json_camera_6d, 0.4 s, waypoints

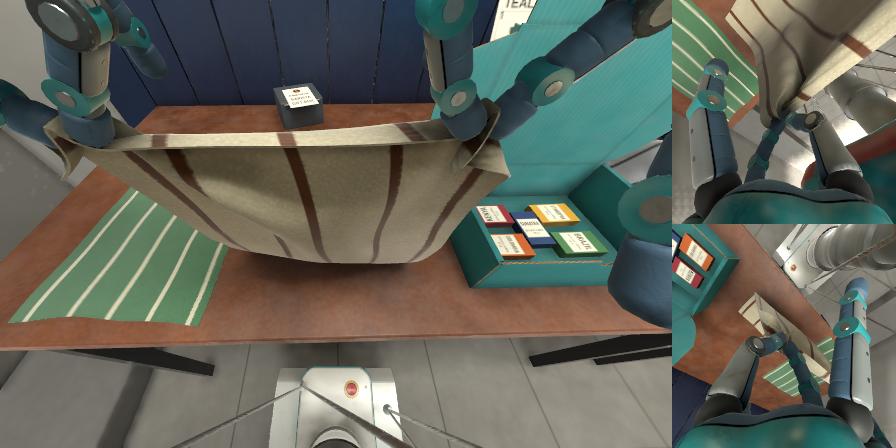R 68 -50 98, 0 61 79, -100 3 -2, 0, tips 0 -6 124, 81 0 120, 0 7 124, -75 0 122. L -117 -45 96, -1 62 78, 100 -2 3, 0, tips 0 5 123, 76 0 122, 0 -7 123, -75 0 122. Base. Head 0 52. Camera 349, 0 -61 -79
{"right": {"position": [0.068, -0.050, 0.098], "rotation": [0.039, 0.791, -0.610, -0.999, 0.031, -0.024], "gripper": 0.000, "thumb": [0.000, -0.006, 0.124], "index": [0.081, 0.000, 0.120], "middle": [0.000, 0.007, 0.124], "ring": [-0.075, 0.000, 0.122]}, "left": {"position": [-0.117, -0.045, 0.096], "rotation": [-0.037, -0.784, 0.619, 0.999, -0.025, 0.029], "gripper": 0.000, "thumb": [0.000, 0.005, 0.123], "index": [0.076, 0.000, 0.122], "middle": [0.000, -0.007, 0.123], "ring": [-0.075, 0.000, 0.122]}, "base": [0.000, 0.000, 0.000], "head": [0.001, 0.908]}

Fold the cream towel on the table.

{"right": {"position": [0.067, -0.051, 0.096], "rotation": [0.040, 0.790, -0.611, -0.999, 0.032, -0.024], "gripper": 0.000, "thumb": [0.000, 0.013, 0.112], "index": [0.084, 0.000, 0.118], "middle": [0.000, -0.018, 0.106], "ring": [-0.075, 0.000, 0.122]}, "left": {"position": [-0.117, -0.046, 0.095], "rotation": [-0.037, -0.784, 0.619, 0.999, -0.024, 0.029], "gripper": 0.000, "thumb": [0.000, -0.011, 0.113], "index": [0.076, 0.000, 0.122], "middle": [0.000, 0.017, 0.107], "ring": [-0.076, 0.000, 0.121]}, "base": [0.000, 0.000, 0.000], "head": [0.001, 0.908]}
